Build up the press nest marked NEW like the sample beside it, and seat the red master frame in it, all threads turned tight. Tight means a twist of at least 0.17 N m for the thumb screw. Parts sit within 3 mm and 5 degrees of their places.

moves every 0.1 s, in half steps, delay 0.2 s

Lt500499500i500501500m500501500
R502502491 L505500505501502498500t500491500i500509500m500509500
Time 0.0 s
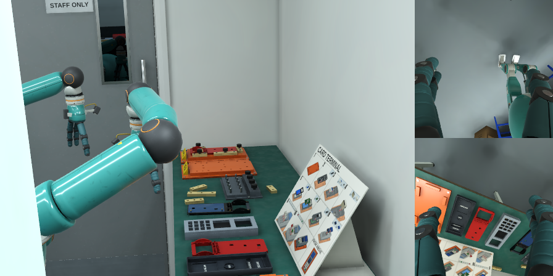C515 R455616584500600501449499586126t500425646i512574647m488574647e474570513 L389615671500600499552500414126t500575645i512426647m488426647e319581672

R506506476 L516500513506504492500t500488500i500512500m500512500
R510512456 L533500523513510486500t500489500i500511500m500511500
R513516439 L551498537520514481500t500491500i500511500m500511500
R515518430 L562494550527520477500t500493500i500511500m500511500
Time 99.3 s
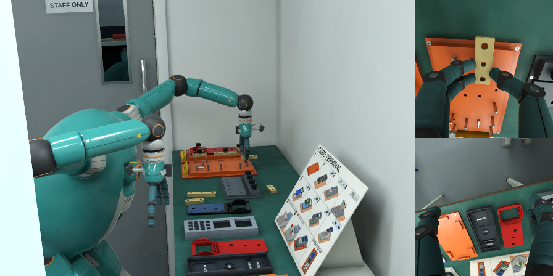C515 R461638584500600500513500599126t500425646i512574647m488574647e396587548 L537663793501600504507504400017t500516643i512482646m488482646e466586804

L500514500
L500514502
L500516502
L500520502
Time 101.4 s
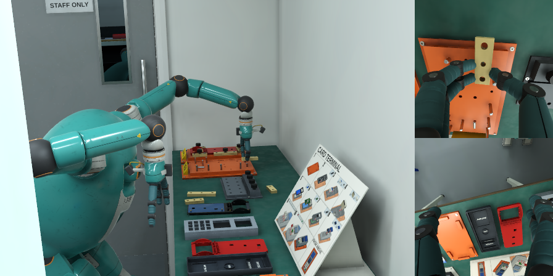C515 R461638584500600500513500599126t500425646i512574647m488574647e396587548 L537664791501600504507504400017t500516643i512482646m488481646e467586804

L469500477
L472500478
L480500485
L492506492
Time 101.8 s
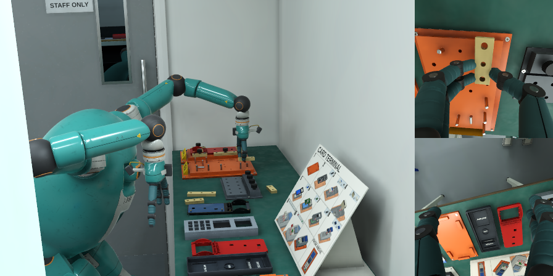C515 R461638584500600500513500599126t500425646i512574647m488574647e396587548 L532663787501600504507504400017t500516643i512482646m488481646e463586806

L498510499
L500514500
L500516500
L500518500e509496494
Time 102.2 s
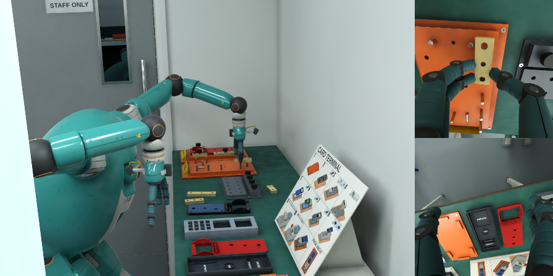C515 R461638584500600500513500599126t500425646i512574647m488574647e396587548 L530664785501600504508504400017t500516643i512482646m488481646e462586806

L498524500e507496494
L499528502e507502496
L499532502e510510498
L499536502
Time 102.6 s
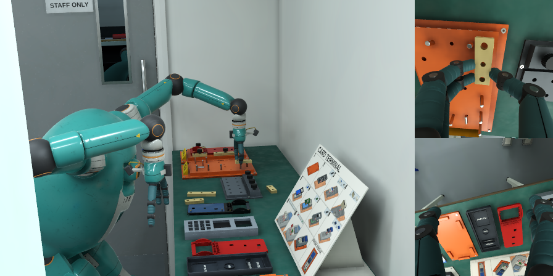C515 R461638584500600500513499599126t500425646i512574647m488574647e396587548 L530666785501600504508504400017t500515643i512482646m488481646e463585806

L497538503
L497536503
hold
hold
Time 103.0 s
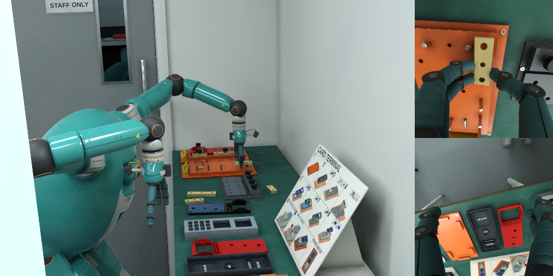C515 R461638584500600501513499599126t500425646i512574647m488574647e396587548 L530667784502600504508504400017t500515643i512481646m488481646e463586806

L499508502
L500484500
L498476499
L493476498500500500500
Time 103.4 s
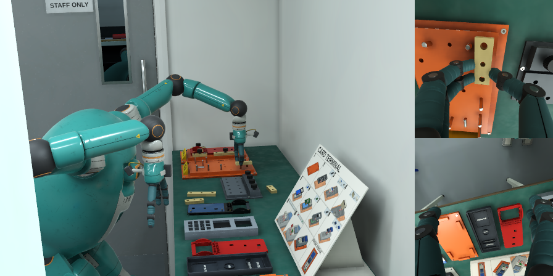C515 R461638584500600500513500599126t500425646i512574647m488574647e396587548 L530667784501600505508505400017t500515643i512481646m488481646e463586806

L485488500
L479498499
L458500498
L439500497
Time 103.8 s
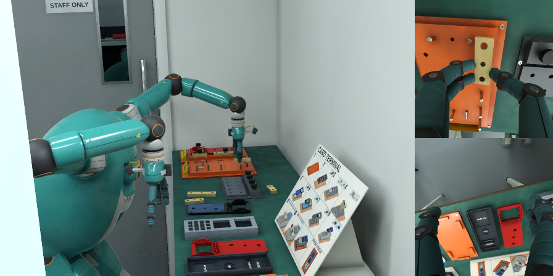C515 R461638584500600500513500599126t500425646i512574647m488574647e396587548 L527663784500600505507505400017t500515643i512481646m488481646e460585807

L431498497
L433500494
L448500497
L465502499
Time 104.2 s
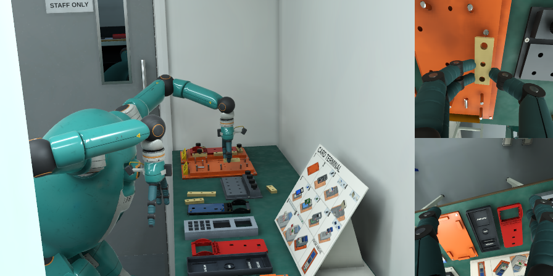C515 R461638584500600500513500599126t500425646i512574647m488574647e396587548 L515663783501600504507504400017t500515643i512481646m488481646e452586812

L483506498
L494510500
L500514500
L500516502
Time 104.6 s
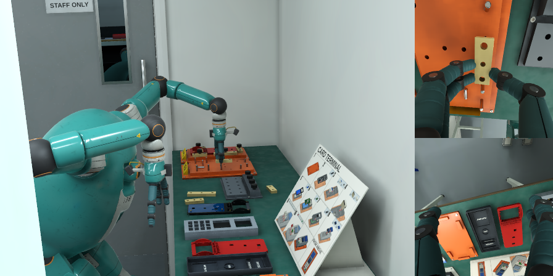C515 R461638584500600500513500599126t500425646i512574647m488574647e396587548 L509664783500600504508504400017t500515643i512481646m488481646e445588815

L500518502
L500520502
L500522502
L500524502
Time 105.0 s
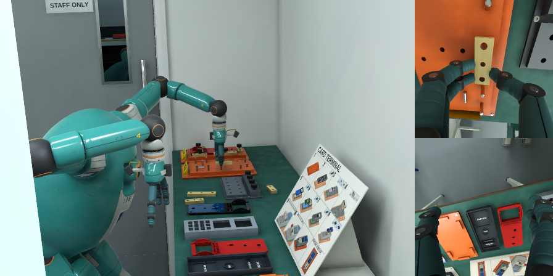C515 R461638584500600500513500599126t500425646i512574647m488574647e396587548 L509667783501600504507504400017t500515643i512481646m488481646e446588815

L498526500
L498526500
hold
hold
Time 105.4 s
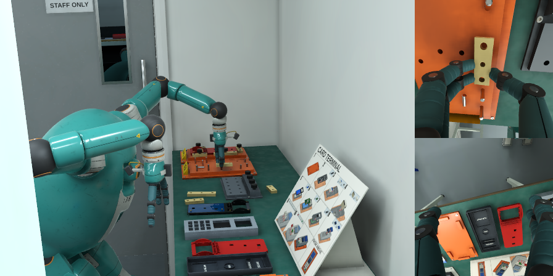C515 R461638584500600500513499599126t500425646i512574647m488574647e396587548 L509669783501600505508504400017t500515643i512481646m488481646e447588815

hold
L498500500
L500478500
L500470500
L494476500
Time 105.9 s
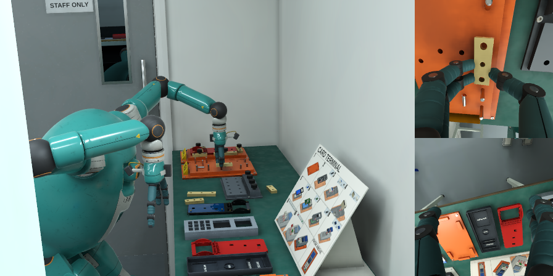C515 R461638584500600500513499599126t500425646i512574647m488574647e396587548 L509668783500600505508505400017t500515643i512481646m488481646e446588815

L485488498
L475496498
L458500496
L445500493
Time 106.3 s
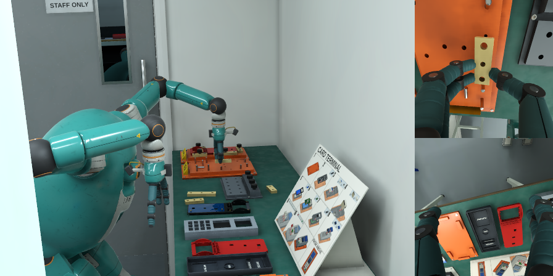C515 R461638584500600500513500599126t500425646i512574647m488574647e396587548 L507664783500600504507504400017t500515643i512481646m488481646e444588816

L450500496502500500500
L464502497e468516512
L481506499e483512506
L496510499
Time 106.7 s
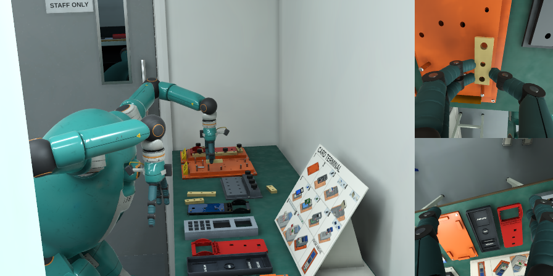C515 R461638584500600500513500599126t500425646i512574647m488574647e396587548 L496664782501600505507505400017t500515643i512481646m488481646e434592819

L498514500
L500516500
L500518502
L499520502
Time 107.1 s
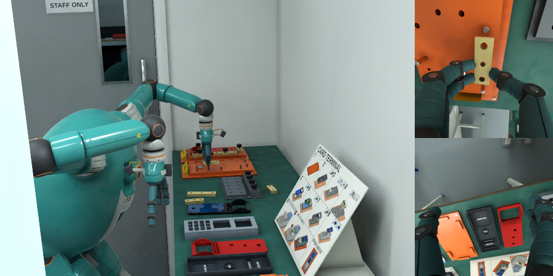C515 R461638584500600500513500599126t500425646i512574647m488574647e396587548 L495665782500600505507505400017t500515643i512481646m488481646e434592819

L499524502
L499528502
L500530500
L500530500
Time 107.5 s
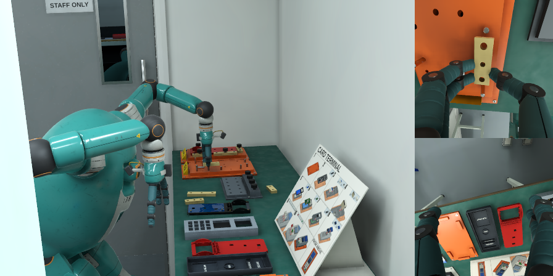C515 R461638584500600500513499599126t500425646i512574647m488574647e396587548 L495667782501600505507505400017t500515643i512481646m488481646e435592819

L499526502
L499526502
hold
hold
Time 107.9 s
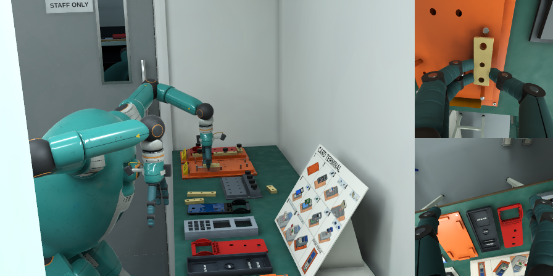C515 R461638584500600501513499599126t500425646i512574647m488574647e396587548 L495669782501600506507505400017t500514642i512481646m488480646e435591819

L500500500
L500476500
L498470500
L494476500
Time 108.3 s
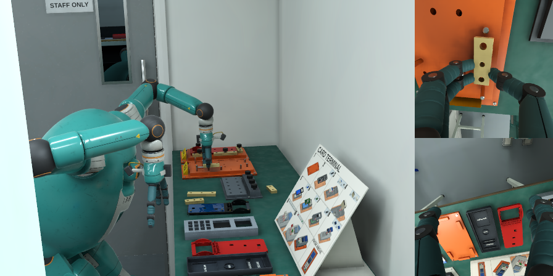C515 R461638584500600500513499599126t500425646i512574647m488574647e396587548 L495668782501600505507505400017t500515643i512481647m488481647e435592819

L487490497
L479496497
L462500497
L450500496e453522510
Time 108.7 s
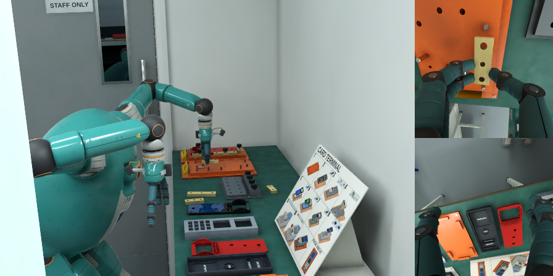C515 R461638584500600500513500599126t500425646i512574647m488574647e396587548 L494664781500600505507505400017t500515643i512481647m488481647e433592819

L453500495
L466502496
L483506498
L496510499
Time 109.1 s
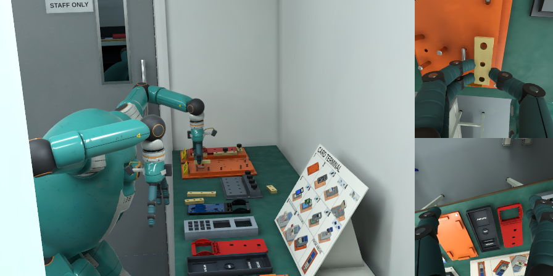C515 R461638584500600500513500599126t500425646i512574647m488574647e396587548 L485664780501600505507505400017t500515643i512481647m488481647e424596821

L500514500
L500516502
L499518502
L500522502
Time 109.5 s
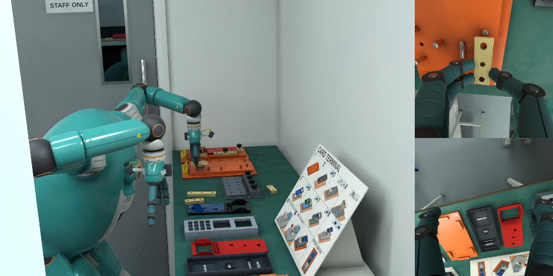C515 R461638584500600500513500599126t500425646i512574647m488574647e396587548 L482665780501600505507505400017t500515643i512481647m488481647e423596821

L500526500
L500528500
L498532500
L499536502
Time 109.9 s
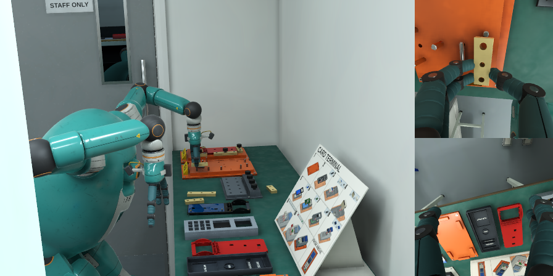C515 R461638584500600500513499599126t500425646i512574647m488574647e396587548 L483667780501600505507505400017t500514642i512481646m488480646e423596821

hold
hold
L498526500
hold
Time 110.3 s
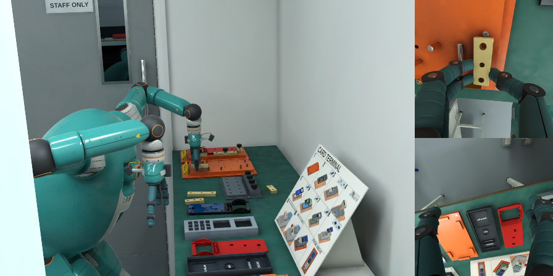C515 R461638584500600501513499599126t500425646i512574647m488574647e396587548 L483669780501600506507505400017t500514642i512480646m488480646e424595821

L498520500
L500500500t500471485
L500478500
L501470504
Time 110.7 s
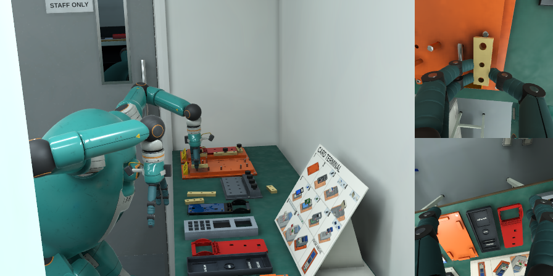C515 R461638584500600501513499599126t500425646i512574647m488574647e396587548 L483669780501600506507506400017t500514642i512480646m488480646e424595821

L501476506t500469482i500529487m500528487e492508502
L503490512
L507498519
L513500536
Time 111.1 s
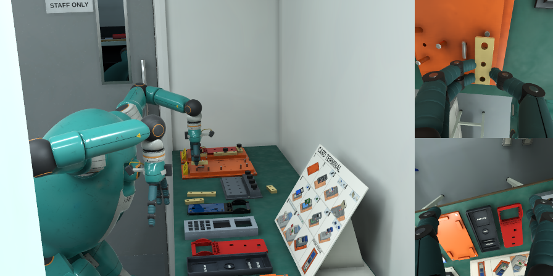C515 R461638584500600500513500599126t500425646i512574647m488574647e396587548 L483664781500600505507505400017t500516644i512482646m488482646e422596821

L517498551
L519500559
L517500558e490508501
L513500544
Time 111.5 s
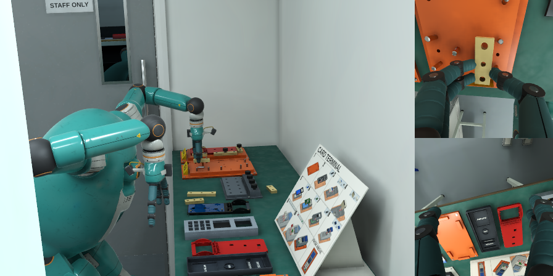C515 R461638584500600500513500599126t500425646i512574647m488574647e396587548 L486664790500600504507504400017t500516644i512482647m488481646e420597821

L509500529
L506506515t500468481i500528488m500528488
L503512503
L500514502
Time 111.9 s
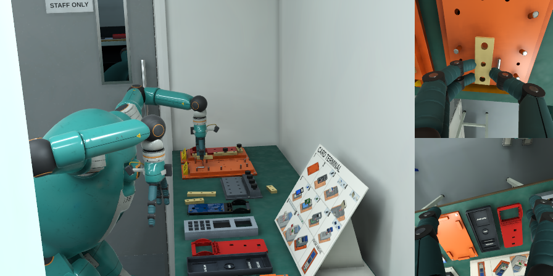C515 R461638584500600500513500599126t500425646i512574647m488574647e396587548 L488664798500600504507504400017t500516644i512482647m488481646e419598821

L500516502
L501518504
L499520504
L499524502
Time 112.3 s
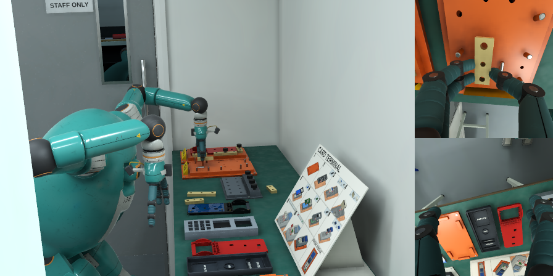C515 R461638584500600500513500599126t500425646i512574647m488574647e396587548 L489666799501600505507505400017t500515643i512481647m488481647e419597821

L498526500
L500526500
L500528500t500470483i500530486m500529486
hold
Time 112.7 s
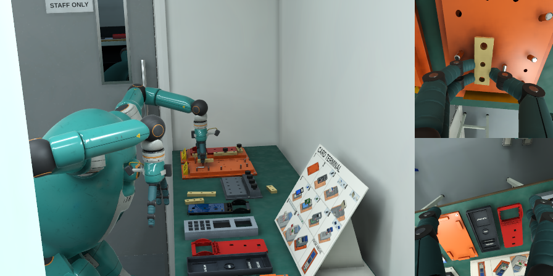C515 R461638584500600500513499599126t500425646i512574647m488574647e396587548 L489669799501600505507505400017t500515643i512481647m488481647e420597821

L498526500
hold
hold
L498500500e498508500
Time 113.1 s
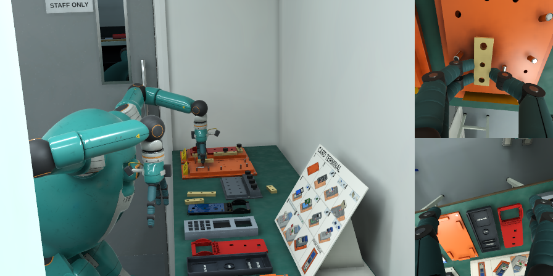C515 R461638584500600501513499599126t500425646i512574647m488574647e396587548 L489669799501600506507505400017t500515643i512481646m488481646e420596821

L500478500
L502470501
L501474504
L502488510
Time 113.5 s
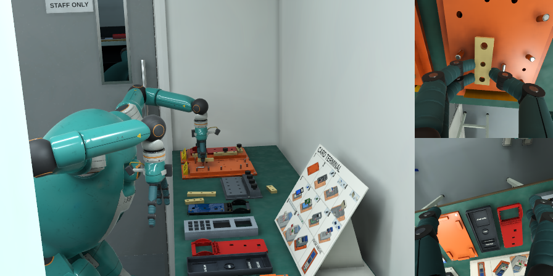C515 R461638584500600500513500599126t500425646i512574647m488574647e396587548 L489666799500600505507505400017t500515643i512481647m488481646e420598821

L506498517
L511502528
L514500538
L513500534
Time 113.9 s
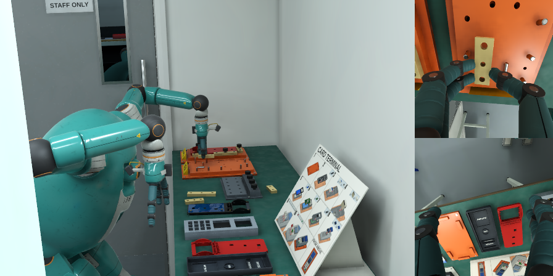C515 R461638584500600500513500599126t500425646i512574647m488574647e396587548 L490664802500600505507504400017t500515643i512481647m488481646e419597821

L510500524
L505506513
L501510504
L500514502e502508501
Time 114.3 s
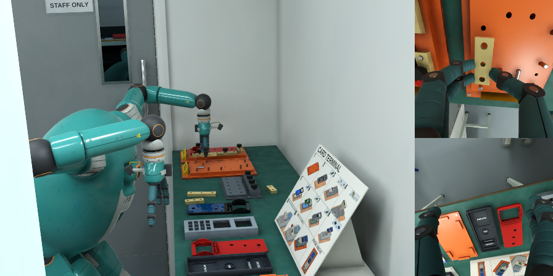C515 R461638584500600500513500599126t500425646i512574647m488574647e396587548 L493664809500600504507504400017t500515643i512481647m488481646e420596821

L500516502
L500518502
L499522502
L499524502
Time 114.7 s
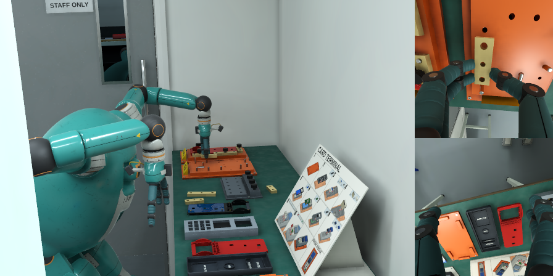C515 R461638584500600500513500599126t500425646i512574647m488574647e396586548 L493667809501600505507505400017t500515643i512481646m488481646e420597821

L499526502
L498528500
L498528500
hold
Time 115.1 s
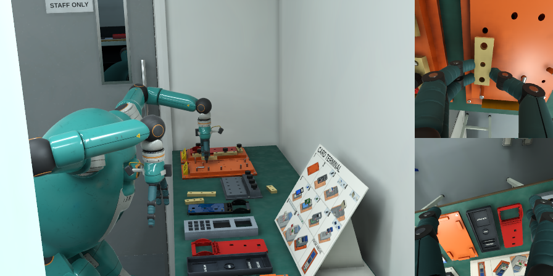C515 R461638584500600500513499599126t500425646i512574647m488574647e396586548 L493669809501600505507505400017t500515643i512481646m488481646e421597821

hold
hold
L498500500
L498478500
L500470500
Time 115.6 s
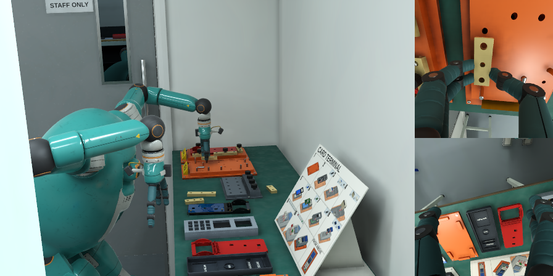C515 R461638583500600501513499599126t500425646i512574647m488574647e396586548 L493669809501600506507505400017t500515643i512481646m488481646e421597821

L493474498
L485488498
L477498500e475512500
L463500499e459520500
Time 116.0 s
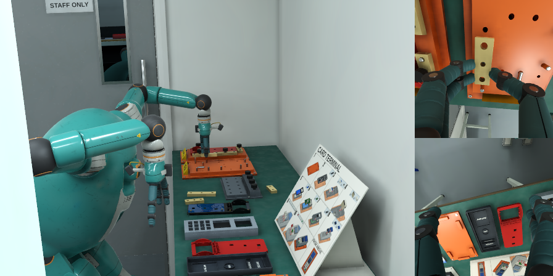C515 R461638584500600500513500599126t500425646i512574647m488574647e396587548 L492664809501600505507505400017t500515643i512481647m488481646e419597821

L450500496e450522498
L453498495
L467502498
L484506500
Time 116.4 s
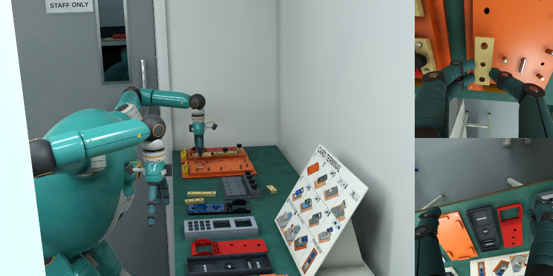C515 R461638584500600500513500599126t500425646i512574647m488574647e396587548 L485664808501600504507504400017t500515643i512481647m488481646e412600821

L496512501
L500514500
L500516500
L500518500
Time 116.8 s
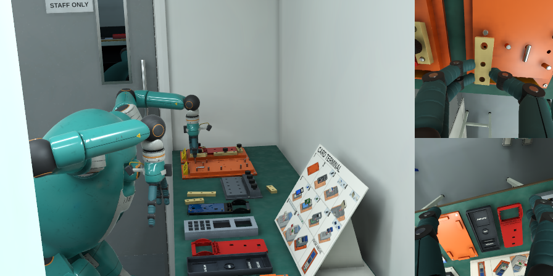C515 R461638584500600500513500599126t500425646i512574647m488574647e396587548 L480666808501600504507504400017t500515643i512481647m488481646e407601821

L500520502
L499524502
L499528502
L498530500
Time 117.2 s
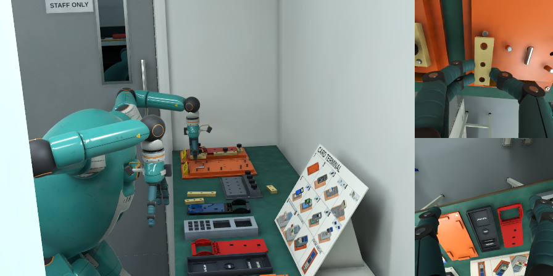C515 R461638584500600500513499599126t500425646i512574647m488574647e396587548 L481667808501600505507505400017t500515643i512481646m488481646e408601821

L498532500e508488500
Le504486499
hold
L498526500
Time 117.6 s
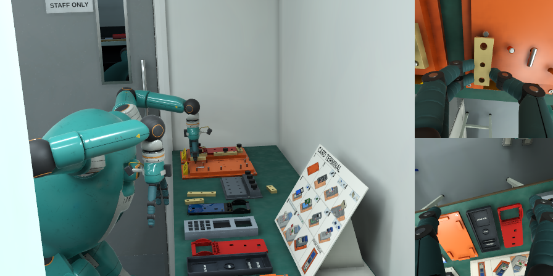C515 R461638583500600501513499599126t500425646i512574647m488574647e396587548 L480669808501600505507505400017t500515643i512481646m488481646e408600821

hold
L498524500
L498512500
L498498500
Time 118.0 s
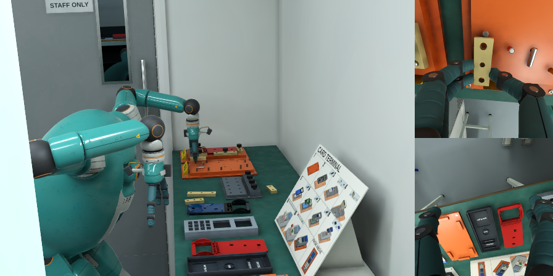C515 R461638583500600501513499599126t500425646i512574647m488574647e396587548 L480669808501600505507505400017t500515643i512481646m488481646e408599821

L500486500
L502476500
L513480501
L522494505
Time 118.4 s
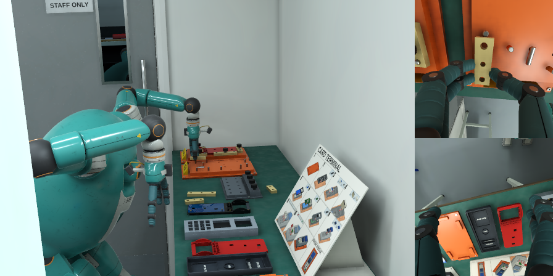C515 R461638584500600500513500599126t500425646i512574647m488574647e396588548 L480667808500600505507504400017t500515643i512481646m488481646e408598821

L519500503
hold
hold
L498500500
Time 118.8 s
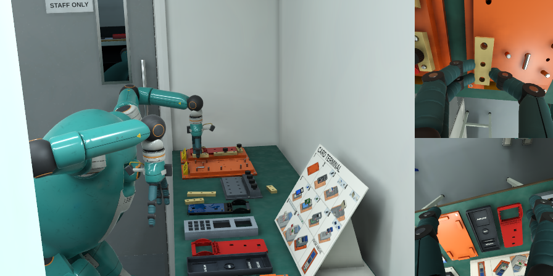C515 R461638584500600500513500599126t500425646i512574647m488574647e396587548 L484665809500600504507504400017t500515643i512481646m488481646e411597821

L500502500
L500506498503498497500
L499510496505498495500e494506500
L499510496e494508501
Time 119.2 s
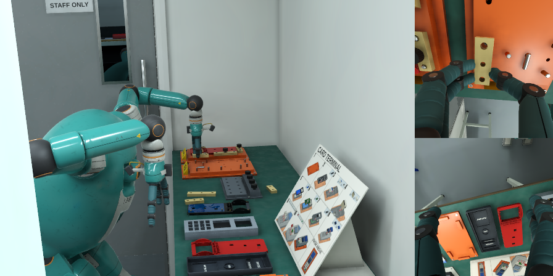C515 R461638584500600500513500599126t500425646i512574647m488574647e396587548 L484666809501600505507505400017t500515643i512481646m488481646e411597821

L500508498
L500508500
L500510500
L500510500
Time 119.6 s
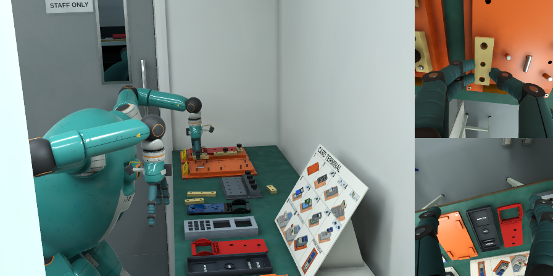C515 R461638584500600500513500599126t500425646i512574647m488574647e396587548 L483668809503600507508506401017t500515643i512481646m488481646e410598821

L500514500
L500516500
L498516500
L498514500
